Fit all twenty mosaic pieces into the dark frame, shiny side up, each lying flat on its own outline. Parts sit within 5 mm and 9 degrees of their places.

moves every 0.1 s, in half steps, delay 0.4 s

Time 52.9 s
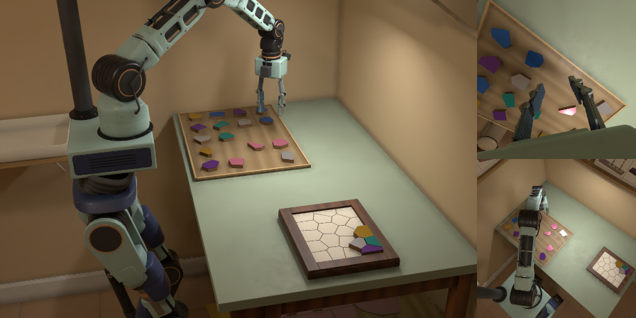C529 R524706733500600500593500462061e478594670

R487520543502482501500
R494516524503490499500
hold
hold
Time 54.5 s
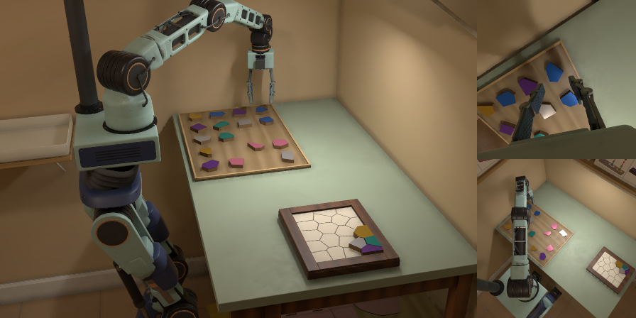C529 R518711769500600501600500495061e477614695

hold
hold
hold
hold
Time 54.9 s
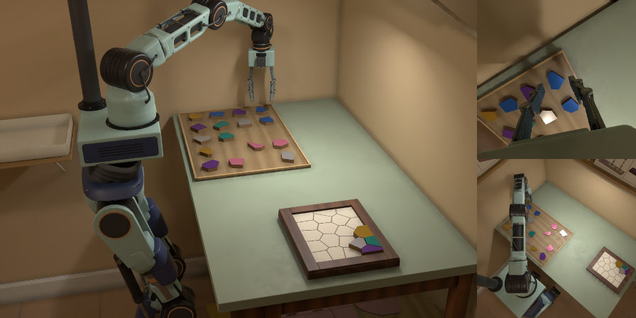C529 R519711772500600501600500495061e477614698

R499518497
R499536497500500500496
R499540497
R500530500500500500491
R500522500
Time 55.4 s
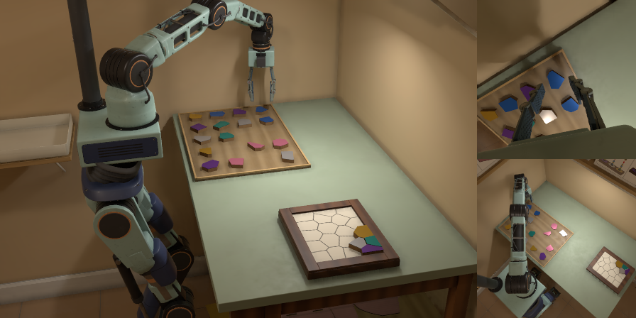C529 R518712771500600501600500495061e477615698

R500518500
R500512500
hold
hold
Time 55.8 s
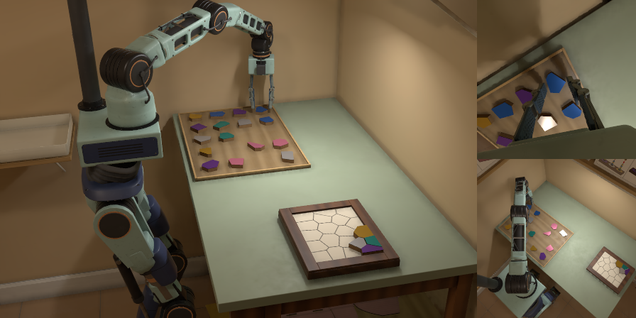C529 R518719771500600501600500495052e478619699

R500500500500500500489
hold
hold
hold
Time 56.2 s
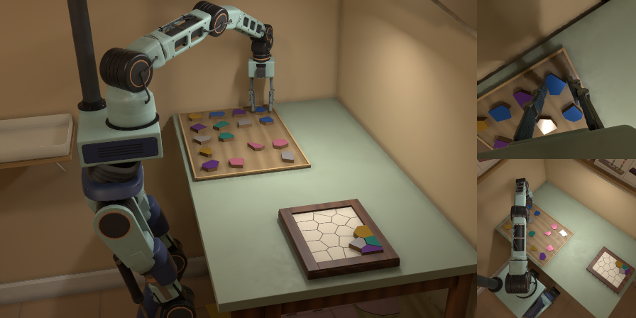C529 R518721771500600501600500495052e478620699

R500498500
R500482500500500500495
R501466498500502500500
R504458484500510500500
R508462463500520500500
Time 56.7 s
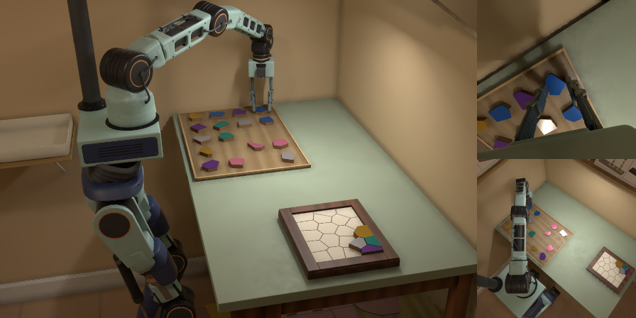C529 R518721771500600501600500495044e478620699

R514466429500536500500
R522470397499552502500
R528476377499564502500
R529484371499568502500
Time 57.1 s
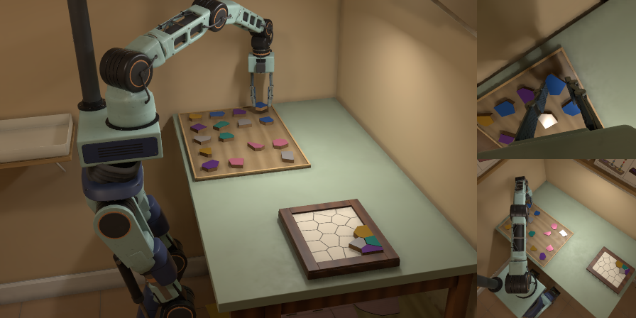C529 R519714769500600501599500490044e478610696

R529492366497568501500
R527496365496568503500
R526498367498570504500
R527498370499568502500
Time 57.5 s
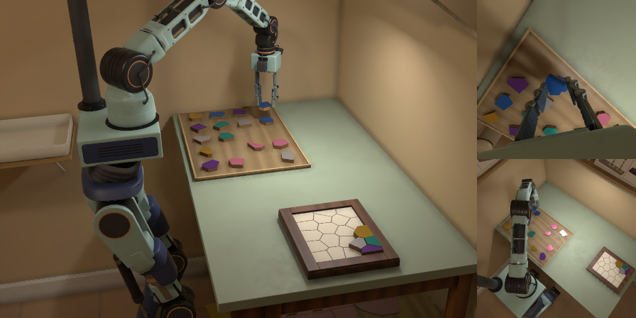C529 R524708746501600502587500451044e480590683

R528498368498570499500
R529500371497568501500
R529500371497568501500
R528500368499568502500
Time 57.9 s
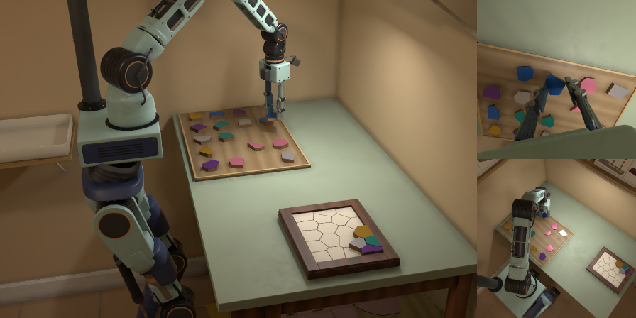C529 R529708721500600501557501418044e480581674

R529498366500570500500
R528500368498570499500
R530500369498568499500
R528500368498568499500
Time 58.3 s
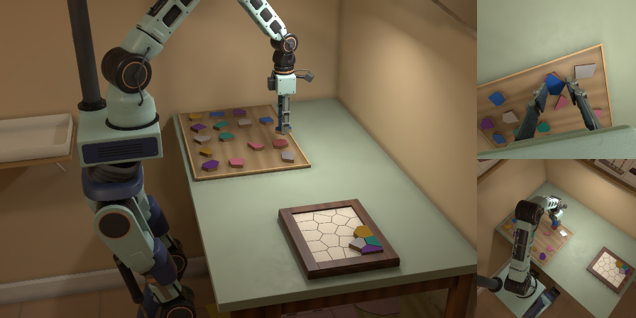C529 R536708689500600501501501400044e482573662

R528500368497568501500
R527500370497568501500
R530500369498568499500
R529500366499570497500
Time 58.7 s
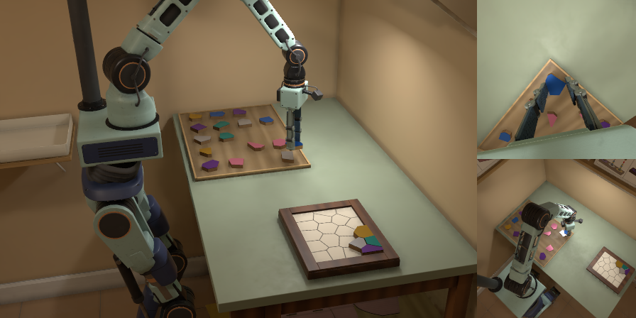C529 R543707660501600501451501413044e485572652

R528500368498570499500
R528500368498568499500
R529502371498568499500
R528502368499570497500
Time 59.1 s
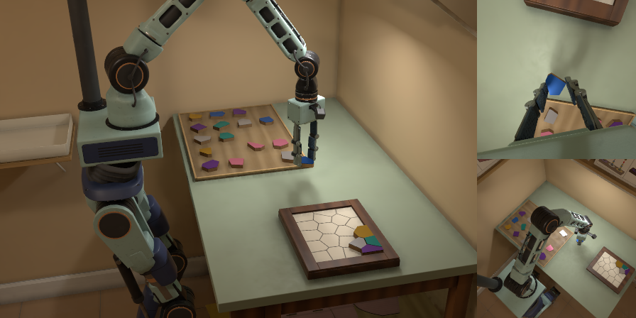C529 R549708631500600500414500449044e491574643

R528502368499568497500
R529502366499568497500
R530504367498568499500
R529508373498566499500
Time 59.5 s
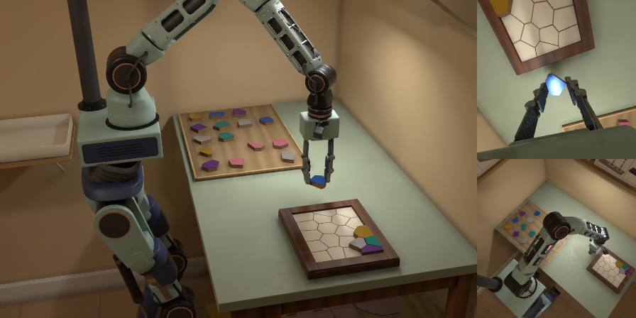C529 R555708603500600500400500499044e498581633

R525512391499558497500
R517514414499546497500
R513514439499532497500
R508514463498518499500
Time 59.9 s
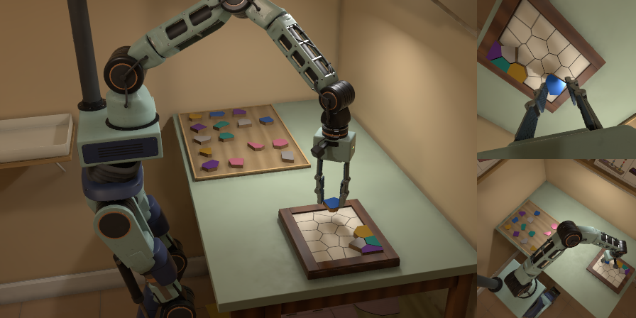C529 R562708574500600499413500549044e505594619

R504510484498508499500
hold
hold
hold
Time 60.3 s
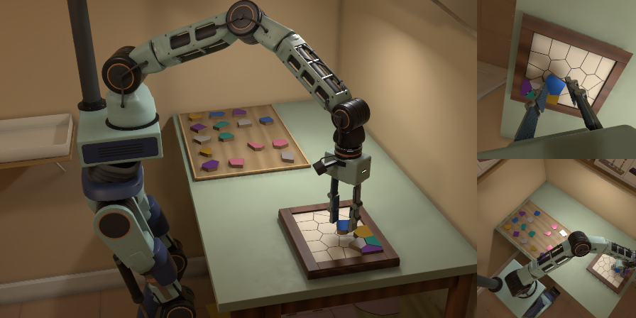C529 R565711557500600500432500574044e508603610

R501506503
R503512504
R501518503
R500520500
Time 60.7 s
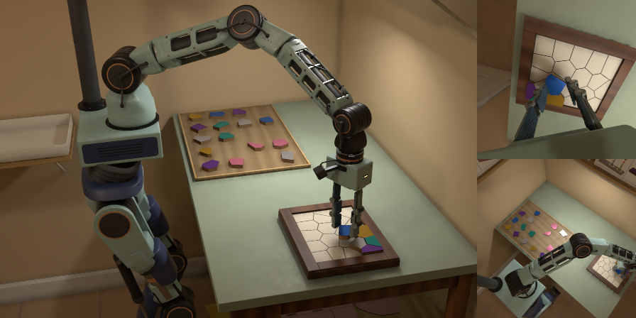C529 R566712556501600499434501575044e508603610

R503514499
R505506498
hold
hold
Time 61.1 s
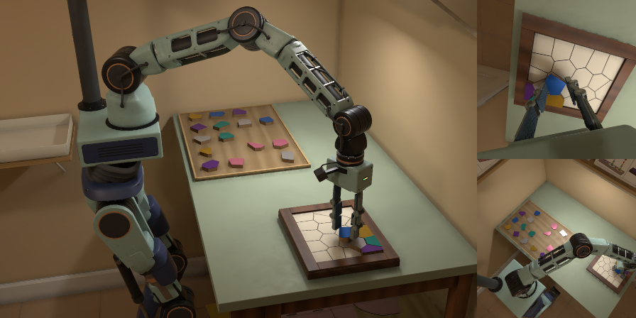C529 R566715556500600499434501575044e509605610

hold
R502500501502500501510
R502500501502500501505
hold
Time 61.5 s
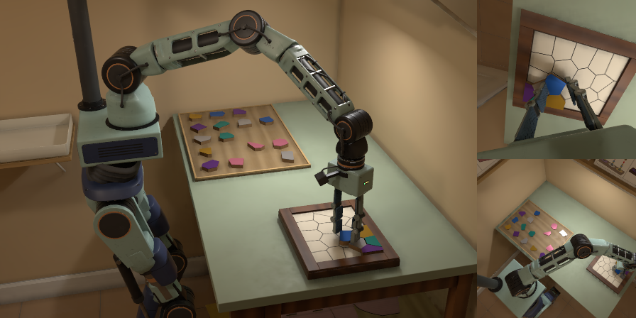C529 R566716556501600499434501575044e509606609

hold
R498490499
R500474500
R495466506500494500507
R487472516500484500500
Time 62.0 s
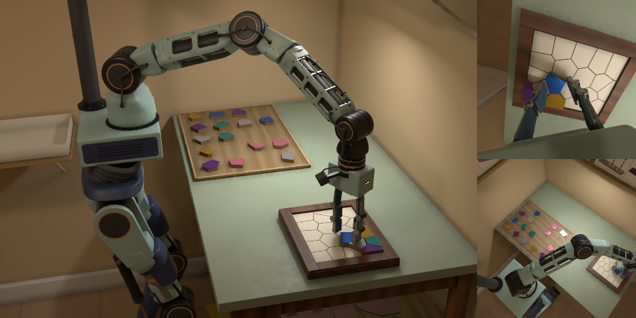C529 R567716556500600500434500575049e509607609

R475482535500468500500
R459488558500450500500
R445492575499434502500
R439494583499428502500e468432544
